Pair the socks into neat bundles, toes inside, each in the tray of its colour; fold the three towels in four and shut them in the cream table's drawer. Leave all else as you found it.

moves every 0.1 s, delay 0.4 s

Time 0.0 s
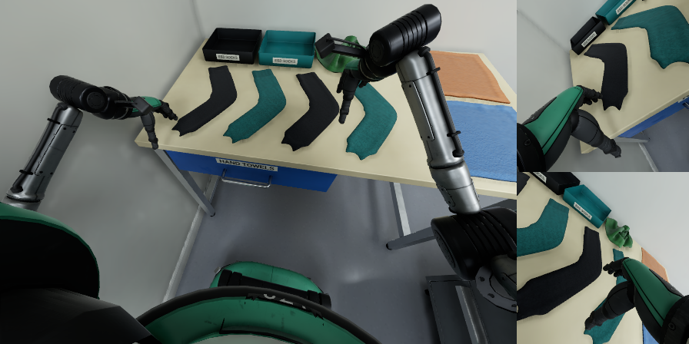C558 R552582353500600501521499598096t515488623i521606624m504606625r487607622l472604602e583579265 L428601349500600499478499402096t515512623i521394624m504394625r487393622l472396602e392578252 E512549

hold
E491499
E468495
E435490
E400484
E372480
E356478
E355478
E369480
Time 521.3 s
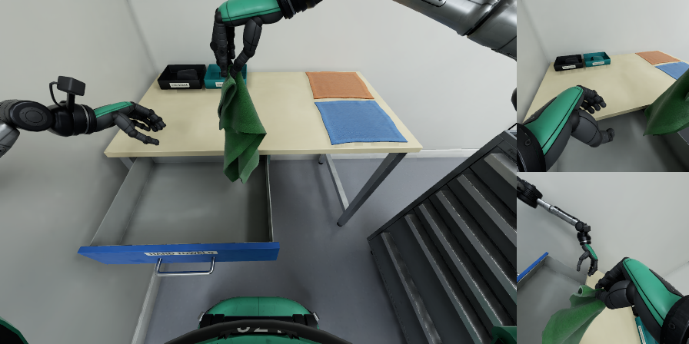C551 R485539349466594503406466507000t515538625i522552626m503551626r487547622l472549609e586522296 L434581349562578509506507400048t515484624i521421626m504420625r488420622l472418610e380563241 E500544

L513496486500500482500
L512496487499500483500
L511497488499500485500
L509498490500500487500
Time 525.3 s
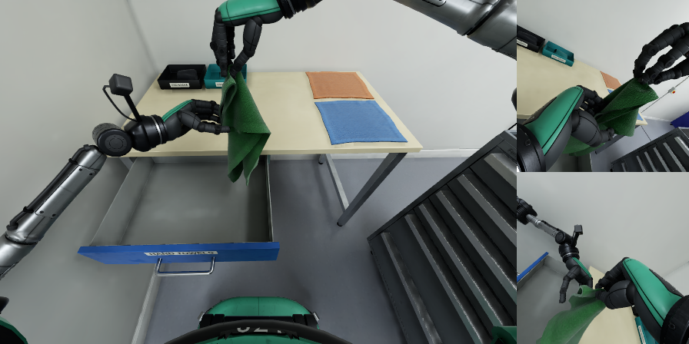C551 R485539349466594503406466507000t515538625i522552626m503551626r487547622l472549609e586522296 L481568344595531506506500400040t515481624i521425625m504425625r488425622l473423610e394581249 E500544

hold
hold
hold
hold
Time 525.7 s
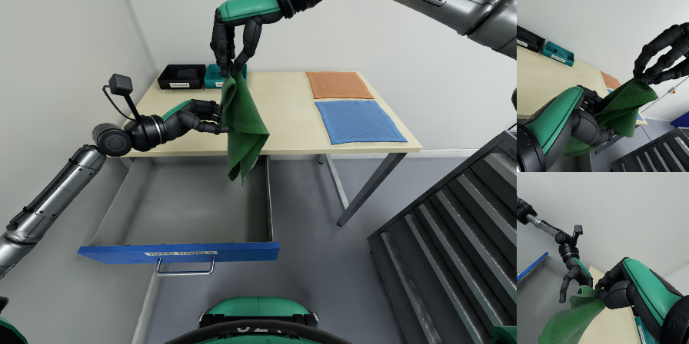C551 R485539349466594503406466507000t515538625i522552626m503551626r487547622l472549609e586522296 L481568344595531506506500400040t515481624i521425625m504425625r488425622l473423610e394581249 E500544

hold
hold
hold
hold
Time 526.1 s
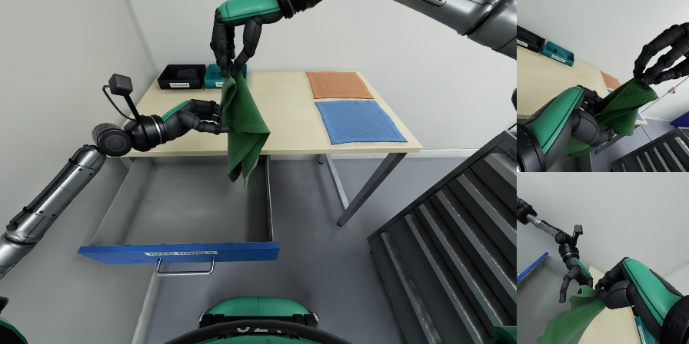C551 R485539349466594503406466507000t515538625i522552626m503551626r487547622l472549609e586522296 L481568344595531506506500400040t515481624i521425625m504425625r488425622l473423610e394581249 E500544

hold
hold
hold
hold
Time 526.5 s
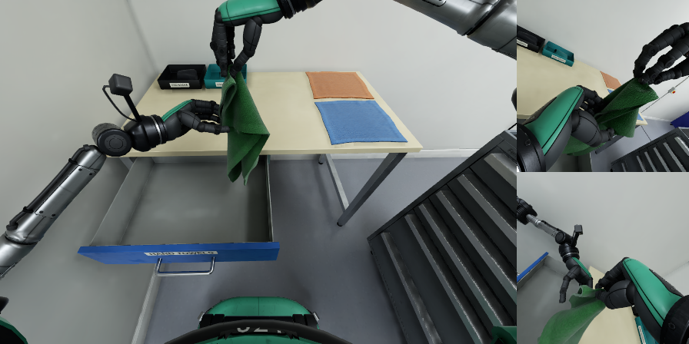C551 R485539349466594503406466507000t515538625i522552626m503551626r487547622l472549609e586522296 L481568344595531506506500400040t515481624i521425625m504425625r488425622l473423610e394581249 E500544

hold
hold
hold
hold
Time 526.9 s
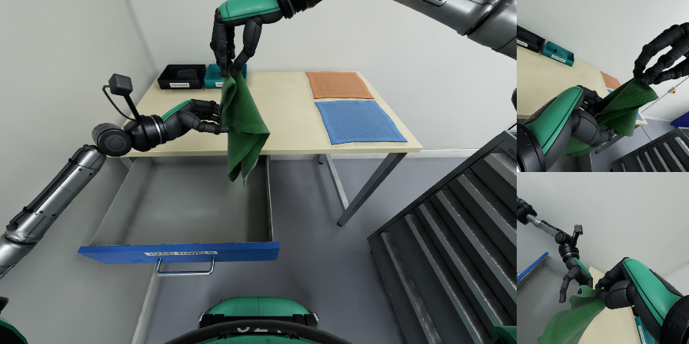C551 R485539349466594503406466507000t515538625i522552626m503551626r487547622l472549609e586522296 L481568344595531506506500400040t515481624i521425625m504425625r488425622l473423610e394581249 E500544

hold
hold
hold
hold
hold
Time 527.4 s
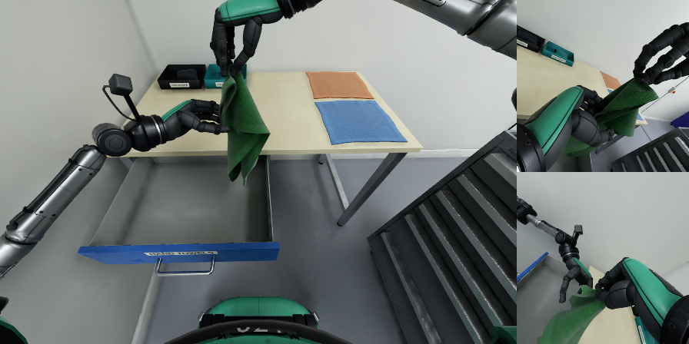C551 R485539349466594503406466507000t515538625i522552626m503551626r487547622l472549609e586522296 L481568344595531506506500400040t515481624i521425625m504425625r488425622l473423610e394581249 E500544

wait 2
Lt500498500i500502500m500503500r500503500l500501500
Lt500496500i500504500m500505500r500505500l500503500
L501500500m500505500
Lt500496500i500504500m500505500r500505500l500503500
Lt500497500i500504500m500505500r500505500l500504500
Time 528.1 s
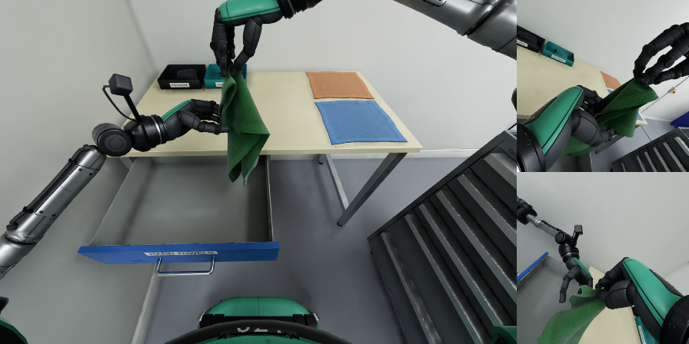C551 R485539349466594503406466507000t515538625i522552626m503551626r487547622l472549609e586522296 L481568344595531506506500400040t515481624i521425625m504425625r488425622l473423610e394581249 E500544

Lt500497500i500504500m500505500r500505500
Lt500497500i500504500m500505500r500505500l500504500
Lt500497500i500504500m500505500r500505500l500505500
Lt500497500i500504500m500505500r500505500
